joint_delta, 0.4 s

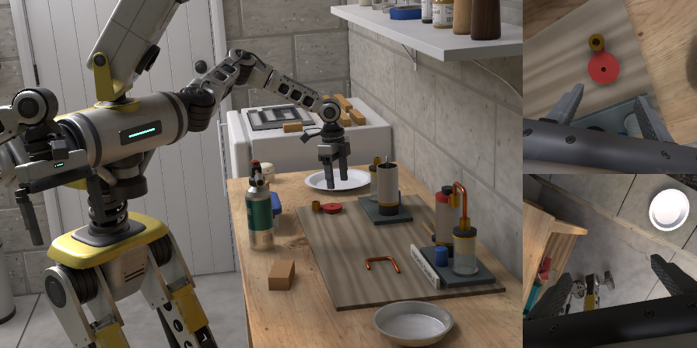R joints 130 85 -99 123 -79 104 -136, 339 -360 346, 22 -1 -97, -9 -100 0, 110. L joints 61 116 -95 88 107 -57 154, 161 652 104, 5 1 -100, -13 99 0, 72. Torso joints 387. Base. Camera 1368 -1006 772, -64 71 -29, 75 65 -8

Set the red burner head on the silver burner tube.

L480486472518487524540500 B500500500
